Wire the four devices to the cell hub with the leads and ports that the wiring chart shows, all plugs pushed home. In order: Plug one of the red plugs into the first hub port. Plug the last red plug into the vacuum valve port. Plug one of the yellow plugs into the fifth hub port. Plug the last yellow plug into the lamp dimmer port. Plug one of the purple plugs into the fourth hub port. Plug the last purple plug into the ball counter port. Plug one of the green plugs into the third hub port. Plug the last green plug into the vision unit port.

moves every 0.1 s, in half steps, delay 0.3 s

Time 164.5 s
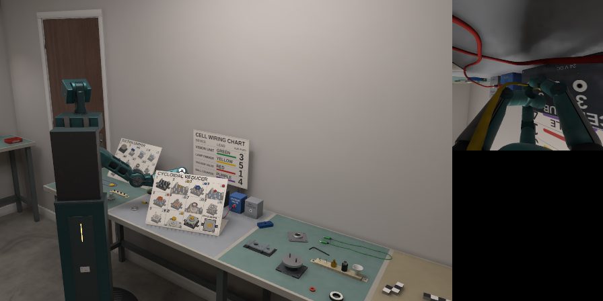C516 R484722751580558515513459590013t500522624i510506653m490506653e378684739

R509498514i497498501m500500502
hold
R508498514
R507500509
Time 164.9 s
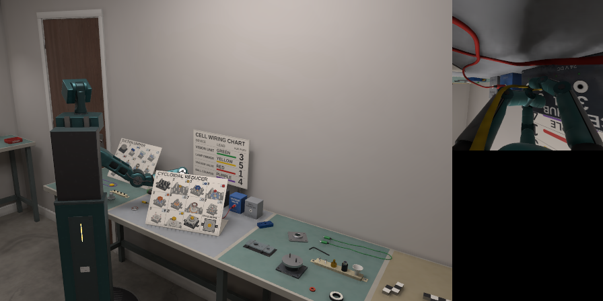C516 R484723752580558515513459590014t500522625i510506650m489506650e378684739

R505500504
R501502498
R497502492
Ri499499500m503498500
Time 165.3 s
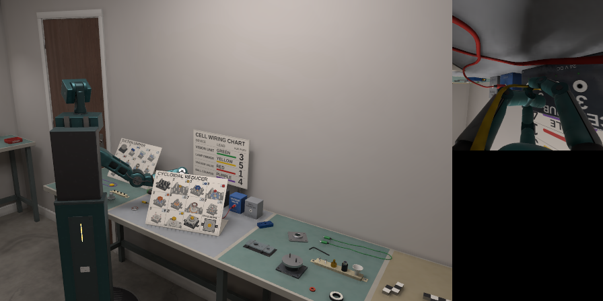C516 R484722751580558515513459590013t500522625i509505652m490506652e377685738

Ri498499499m506496499
Rm509495498
R500502496i497498499m510494497
Ri509505499m497502499
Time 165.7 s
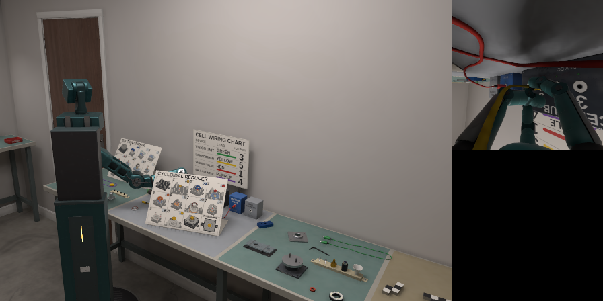C516 R483723751580557516512458590014t500522625i509505653m489507654e376686738

R500502500i509505499m491505500
Ri509505499
Ri509505500m491505499
Ri504502500m494504499
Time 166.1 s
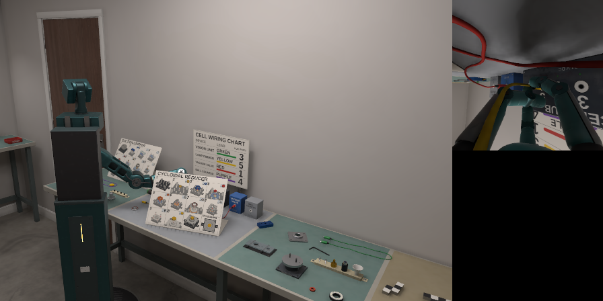C516 R483723750580557516512458590016t500522625i513507653m490506654e376686737

Ri501501500m497502499
hold
Ri499499500
hold
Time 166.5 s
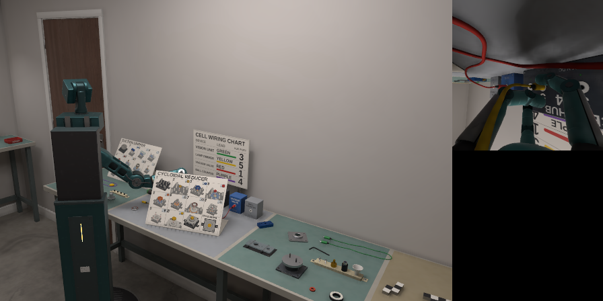C516 R483723750580557516512459590030t500522625i522513652m480511653e376686737

hold
R496496500
R493492502
R487488501499498502500
R481480504498496506500
R476470506494494510500
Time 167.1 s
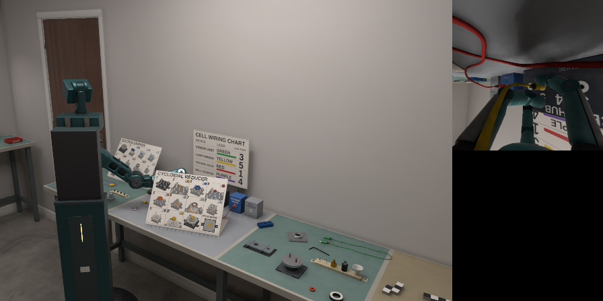C516 R483722750580557516512458590030t500522625i521512652m480512653e376687738

R472462511490488515500
R472456513484482524500
R470454516480480529500
R469452518480478531500
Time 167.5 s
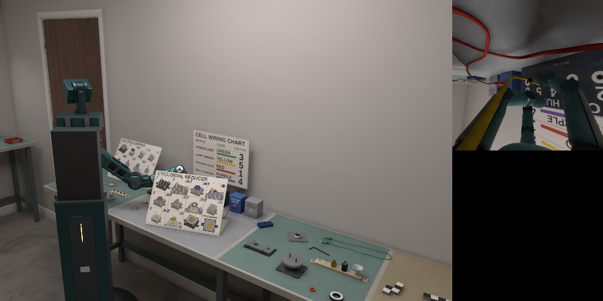C516 R479717751577562517511462592030t500522625i521512652m480512653e375687738

R469452518477478532500
R473456515478482528500
R478464513481486523500
R484474509485490516500
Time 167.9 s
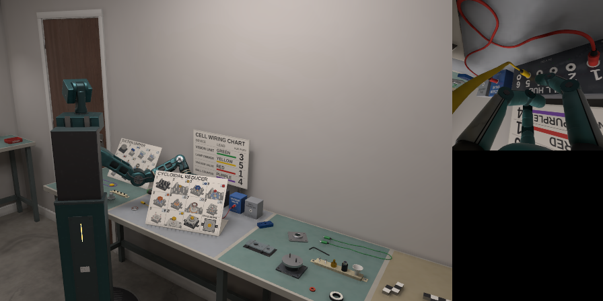C516 R472708755559579517503476597030t500522625i521512652m480512653e380680742

R490482505492494510500
hold
R499498502
hold
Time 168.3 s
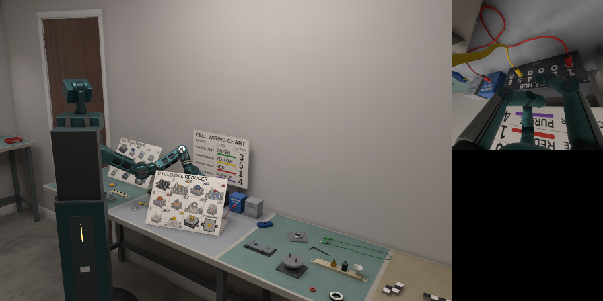C516 R467702757546588512496489599030t500522625i521512652m480512653e384673745

hold
hold
hold
R506498502500502496500
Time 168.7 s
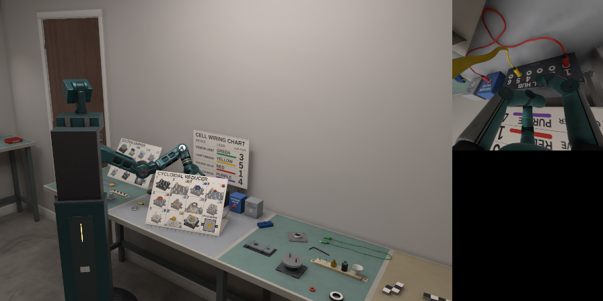C516 R467701757544589512496489599030t500522625i521512652m480512653e384673746

R511496504502504490500
R520492510506510483500
R528488515511514476500
R537484521514516469500
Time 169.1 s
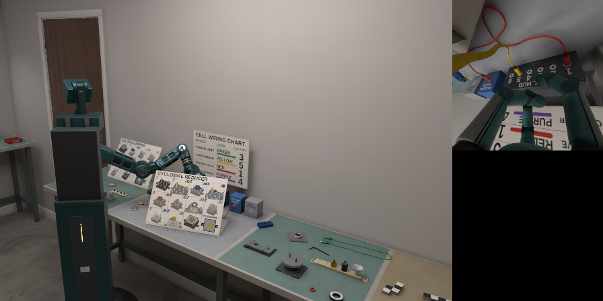C516 R468701758548587511497489599030t500522625i521512652m480512653e383673746

R543480523518518464500
R544476525521520461500
R541472527524520460500
R537468527526518461500
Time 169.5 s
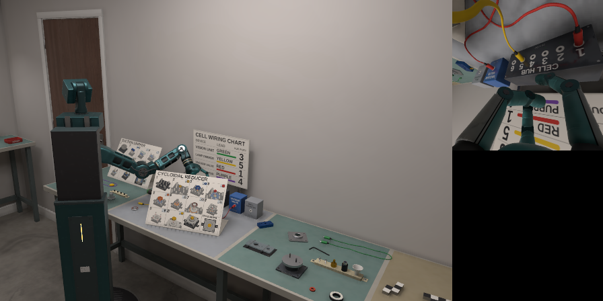C516 R478696762569571513506476597030t500522625i521512652m480512653e382674747

R533464526528518460500
R530460527531518458500
R526460527536518458500
R520460527537516459500
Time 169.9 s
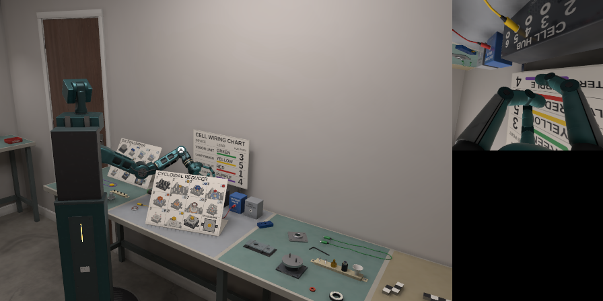C516 R485690767586549514509459591030t500522625i521512652m480512653e380676749

R514460525539514461500
R510458523542514463500
R506460524544512463500
R501466520538510469500
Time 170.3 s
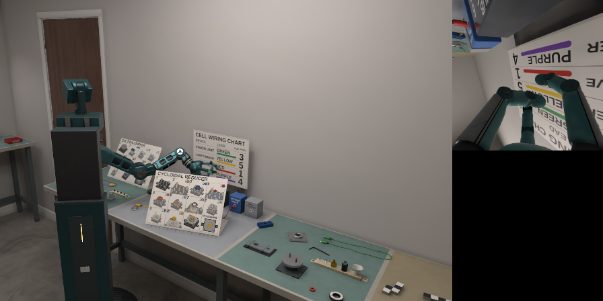C516 R490680773598518511503435576030t500522625i521512652m480512653e378678751

R499474515533506476500
R498482510524504481500
R498490506515502489500
hold
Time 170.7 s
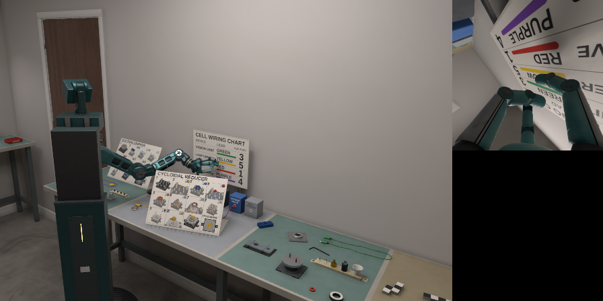C516 R491672777600493505491417555030t500522625i521512652m480512653e376679753

R500498500503500499500
R500500500
hold
R498500499
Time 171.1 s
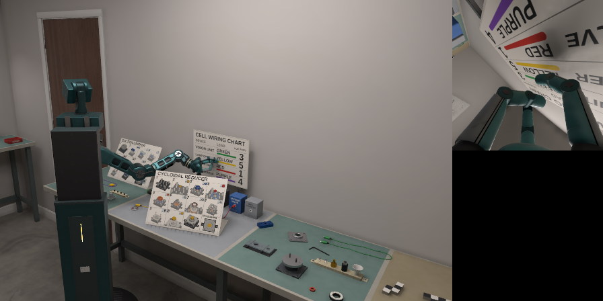C516 R491671778599487504487414549030t500522625i521512652m480512653e376679753

R490502498495500502500
R477504498491498507500
R461506500483494511500
R446510501476490517500
R431514508472484523500
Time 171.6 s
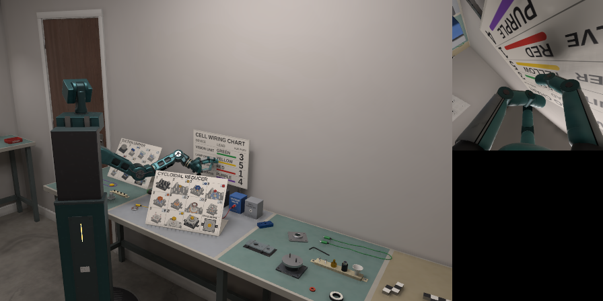C516 R489671778599489504488415551030t500522625i521512652m480512653e374681753

R422514513468478526500
R419516520468470526500
R420516525468466526500
R417516526468462526500
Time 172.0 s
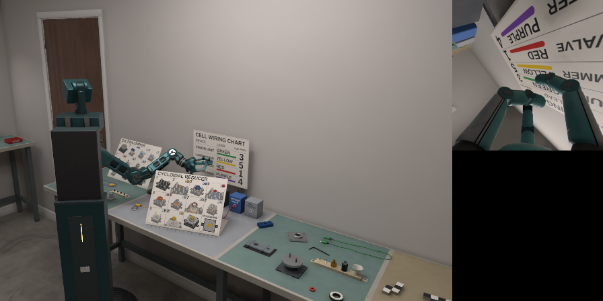C516 R477674779599504514494423564030t500522625i521512652m480512653e368688751

R417514526468458526500
R423512522472458522500
R433510519476462517500
R452508514482472512500
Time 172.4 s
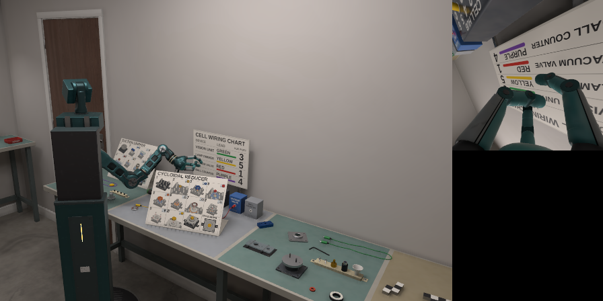C516 R459678784589528535489438578030t500522625i521512652m480512653e363693750

R469504507490482509500
R486502503496490505500
hold
hold
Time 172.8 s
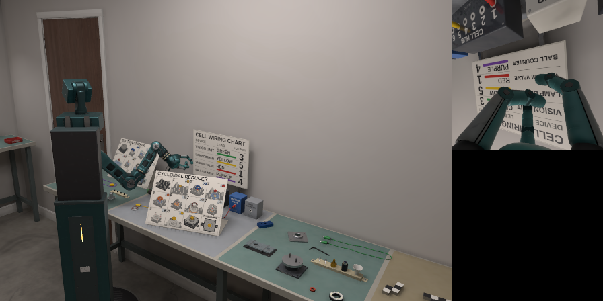C516 R446680788575544549477449583030t500522625i521512652m480512653e362694750

hold
R500498500
R500490500e499490502
R500478500e499478502
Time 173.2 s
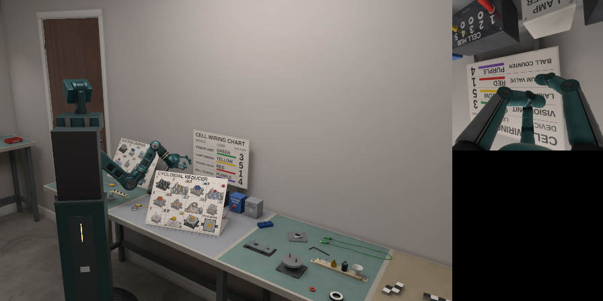C516 R445681788573546550475449582030t500522625i521512652m480512653e362694749

R500466500e497466501
R500458500e499458502
R500448500e503452503
R500446500e505452504
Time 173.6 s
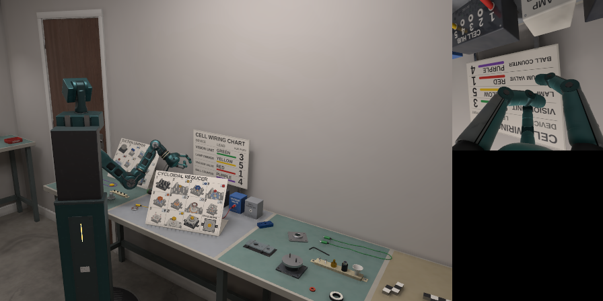C516 R445677789573546550475449582030t500522625i521512652m480512653e362690750

R500452500e501456503
R500458500e499458502
R500458500e499458502
R498460499e497460501
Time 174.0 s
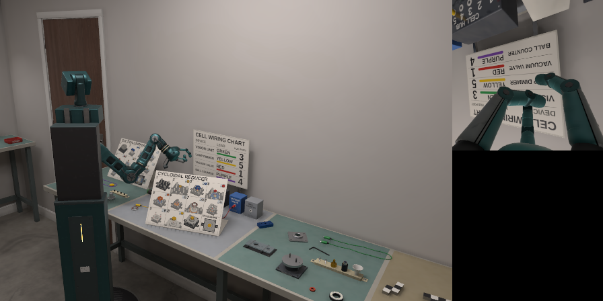C516 R445667789573546550475449582030t500522625i521512652m480512653e363680750

R498458499e497460501
R500460500e498460499
R500458500e499458502
R500458500e499458502
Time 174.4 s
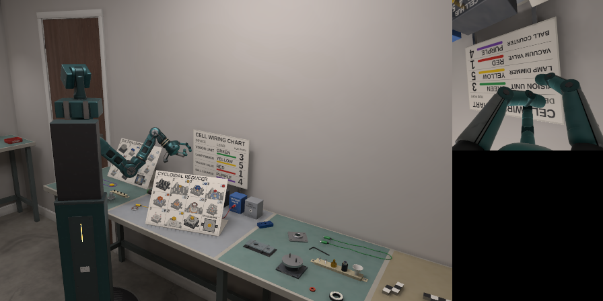C516 R445658788573546550475449583030t500522625i521512652m480512653e363671750

R500458500e499458502
R500458500e499458502
R500460500e498460499
R500460500e498460499
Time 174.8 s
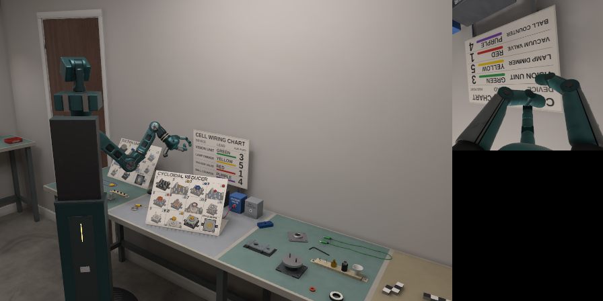C516 R445649789573546550475449582030t500522625i521512652m480512653e363662750

R500460500e498458499
R500456500e499456502
R500460500e498458499
R500468500e494462498
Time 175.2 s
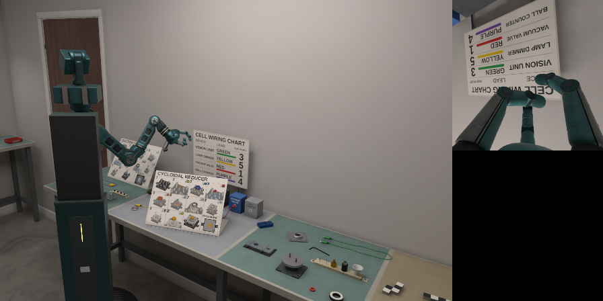C516 R445640789573546550475449582030t500522625i521512652m480512653e363653750

R498480499e493474497
hold
hold
hold
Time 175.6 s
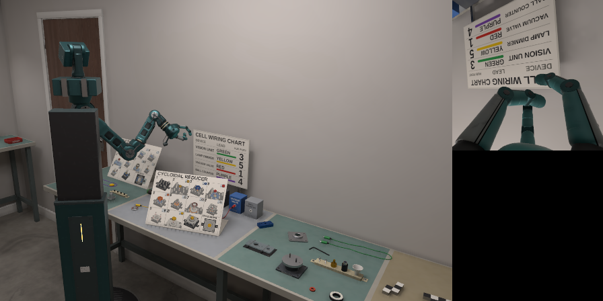C516 R446633789573546550475449583030t500522625i521512652m480512653e362646749

hold
hold
R494510498497498503500
R485524494493492506500
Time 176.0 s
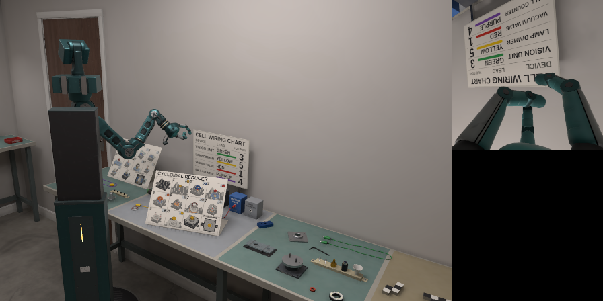C516 R445632789573546550475449582030t500522625i521512652m480512653e362646749

R472548489487484510500
R459568484482476514500
R448584480475468520500
R439596474474462524500
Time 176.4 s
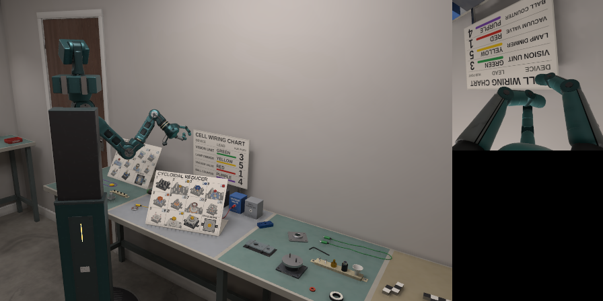C516 R443636788570550552473451583030t500522625i521512652m480512653e360648747

R435600473474460524500
R433600474476460523500
R432598472478462524500
R428596470480462524500
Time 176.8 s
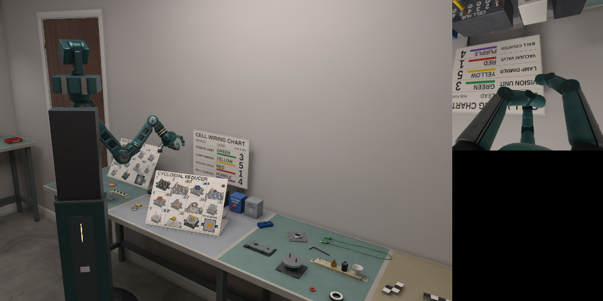C516 R431655783548568556460461583030t500522625i521512652m480512653e353654740

R425592467482462525500
R424590464484464526500
R421590459485464527500
R417592453485464528500
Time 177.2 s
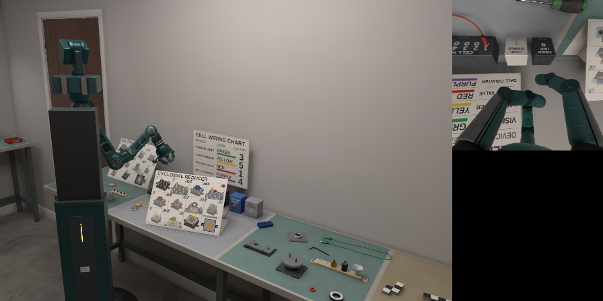C516 R415676778519582553443465575030t500522625i521512652m480512653e344659734

R408594445485460533500
R399594440486456537500
R399588435487452538500
R411578436491450535500
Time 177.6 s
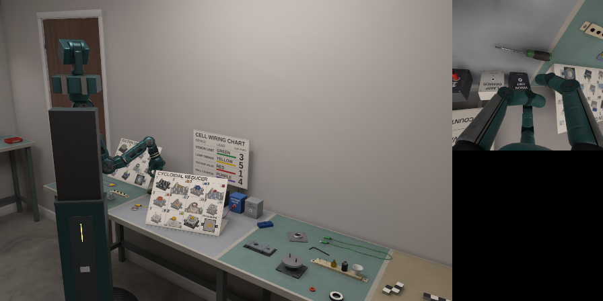C516 R397696768488589545432460562030t500522625i521512652m480512653e335663727

R460550448496454522500
R506524462501460509500
R516512474500470504500
R503512482500480504500
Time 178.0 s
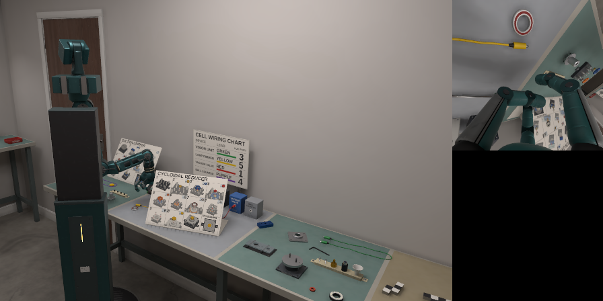C516 R376714754452583527427445540030t500522625i521512652m480512653e330665724

R495508490
R495502496500498500500
hold
R500500500500500500500
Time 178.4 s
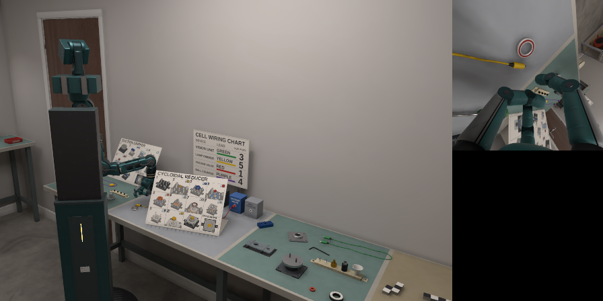C516 R378717749444581518423442525030t500522625i521512652m480512653e333664724

R502500501
Ri496498500m503498500
hold
hold
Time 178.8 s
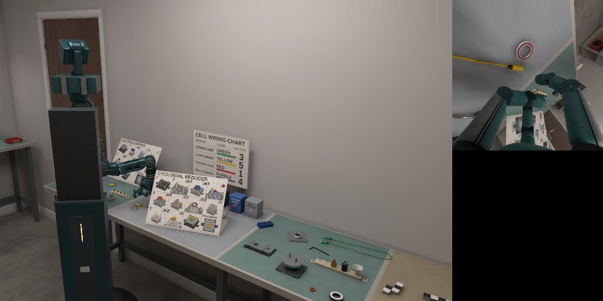C516 R377717749444581518423442525030t500522625i521512652m480512653e333664724

hold
hold
hold
hold
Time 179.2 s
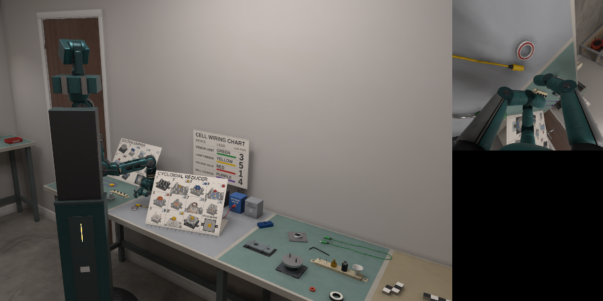C516 R378717749444581518423442525025t500522625i517510652m482510653e333664724

hold
hold
hold
R500508500500498500500
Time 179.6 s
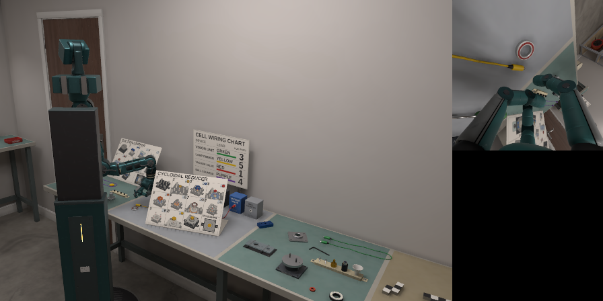C516 R378717749444581518423442525024t500522625i517510652m483510653e333664724

R502518501500496500500
R501530503500494500500
R501540503500492500500
R502546501500494500500
R502544501500496500500
R500536500
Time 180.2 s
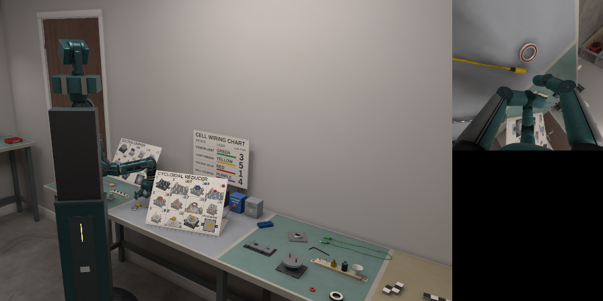C516 R378722749444581516422441522024t500522625i517510652m483510653e334664724

R500526500
R500516500
R500510500
Ri502501501
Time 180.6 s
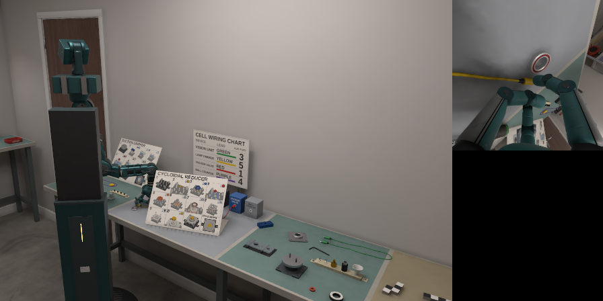C516 R378730749443581514422441520024t500522625i517510652m483510653e335663725

Ri503502502
Ri505503503
Ri506503503
Ri504502502m509495500
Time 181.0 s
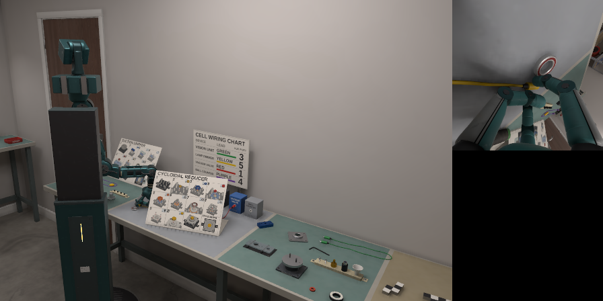C516 R378732749443581514422441520023t500522625i516509652m483510653e335663725

Ri491495501
Rm510494499
Rm512493498
R498506499500500500500m513492496
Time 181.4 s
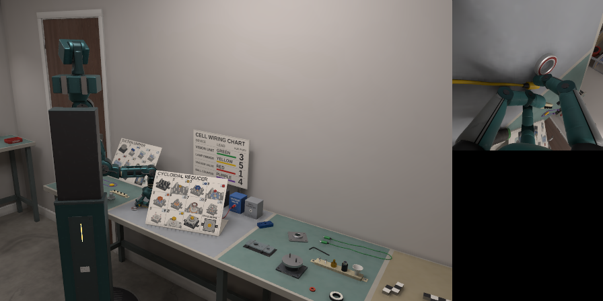C516 R378732749443581515422441520024t500522625i518510654m484509654e335663725

Rm515491493
Rm517490490
Rm516491491
Rm514492491
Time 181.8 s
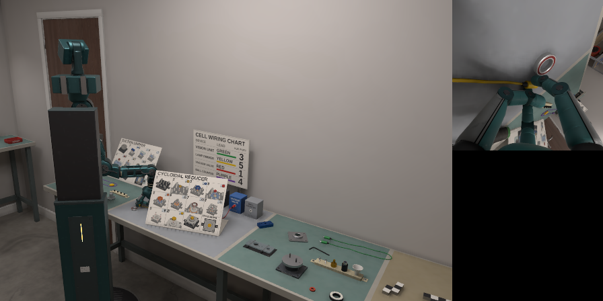C516 R378731749443581515422441520018t500522625i514508656m489507655e336663725

hold
Rm512493492
hold
Rm511494492
